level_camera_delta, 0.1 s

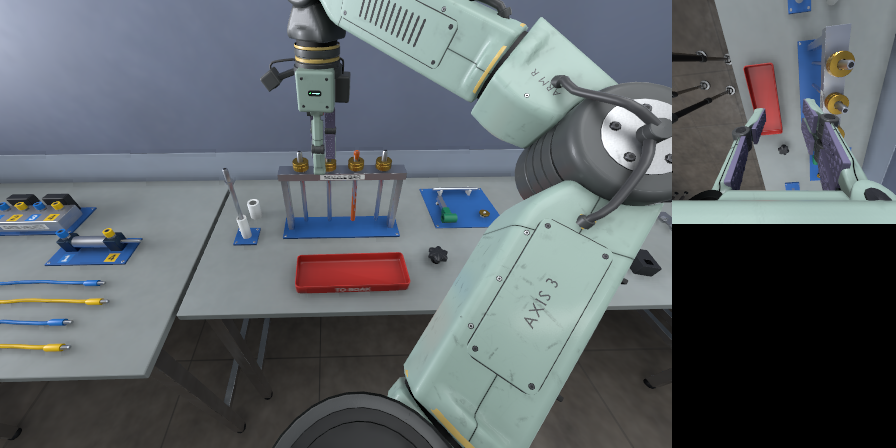R -26 243 430, 0 100 -1, 8 1 100, 47. Camera 511, 0 69 72, 100 0 0

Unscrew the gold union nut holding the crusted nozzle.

R532500542501533500500
